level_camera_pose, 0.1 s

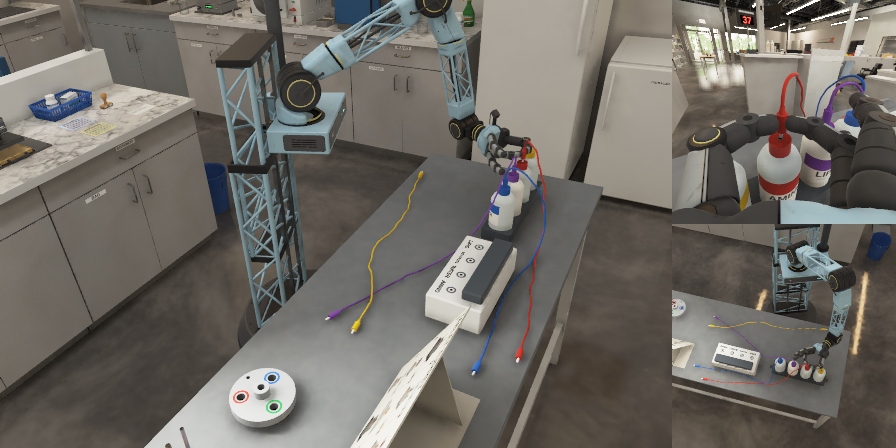R 544 836 1620, 50 0 -86, -86 1 -50, 7, tips 0 -18 158, 30 93 177, 0 11 162, -30 93 177. Base. Camera 1039, -3 55 83, 100 6 0
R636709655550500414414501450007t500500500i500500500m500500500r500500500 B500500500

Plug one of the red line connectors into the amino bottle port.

R636710655550500414414501450000t500512492i500500501m500482489
